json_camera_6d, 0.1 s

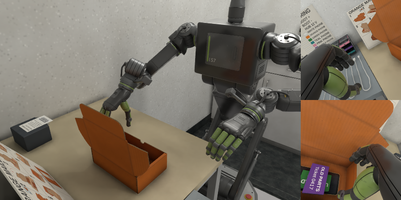R -118 97 849, 7 95 30, -82 23 -53, 73, tips 15 4 124, 21 89 125, 4 93 125, -13 94 122, -27 84 110. L 194 153 696, -42 88 23, 64 11 76, 44, tips 15 -18 124, 21 -77 125, 4 -78 125, -12 -79 122, -27 -80 109. Base. Camera 1402, -2 -90 -44
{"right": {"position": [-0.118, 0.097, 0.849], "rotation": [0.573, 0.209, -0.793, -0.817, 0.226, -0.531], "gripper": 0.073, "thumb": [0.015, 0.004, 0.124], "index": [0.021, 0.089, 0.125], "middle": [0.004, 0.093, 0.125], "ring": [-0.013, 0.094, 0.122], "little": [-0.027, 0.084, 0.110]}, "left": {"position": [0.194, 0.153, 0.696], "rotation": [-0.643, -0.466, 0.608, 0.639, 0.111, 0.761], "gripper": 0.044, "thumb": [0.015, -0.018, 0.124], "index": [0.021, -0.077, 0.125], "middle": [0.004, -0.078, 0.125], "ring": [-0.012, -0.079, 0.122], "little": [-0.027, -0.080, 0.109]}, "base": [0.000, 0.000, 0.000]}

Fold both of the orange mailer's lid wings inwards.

{"right": {"position": [-0.156, 0.057, 0.875], "rotation": [0.369, 0.121, -0.921, -0.925, 0.143, -0.352], "gripper": 0.051, "thumb": [0.015, 0.016, 0.124], "index": [0.021, 0.077, 0.125], "middle": [0.004, 0.081, 0.125], "ring": [-0.013, 0.082, 0.122], "little": [-0.027, 0.080, 0.110]}, "left": {"position": [0.156, 0.150, 0.681], "rotation": [-0.671, -0.553, 0.494, 0.598, -0.010, 0.802], "gripper": 0.047, "thumb": [0.015, -0.016, 0.124], "index": [0.021, -0.078, 0.125], "middle": [0.004, -0.077, 0.125], "ring": [-0.012, -0.079, 0.122], "little": [-0.027, -0.080, 0.109]}, "base": [0.000, 0.000, 0.000]}
